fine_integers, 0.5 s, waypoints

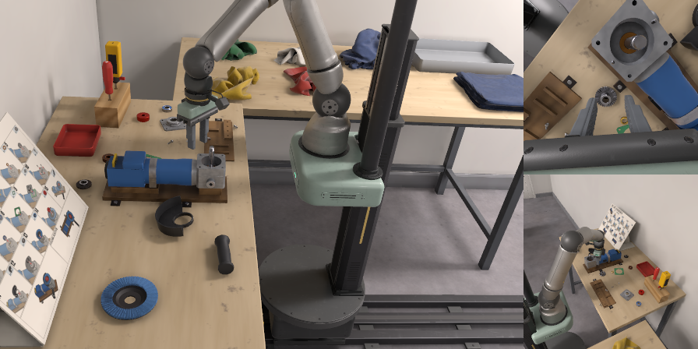R 440 207 112, 0 0 -100, 64 77 0, 38. Camera 418 1464 847, -11 -83 -55, -99 7 8
44027,20684,11185,-10612,-29528,-26,3788

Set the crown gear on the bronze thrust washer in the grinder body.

45764,17351,6324,-11927,-28996,-30,3788
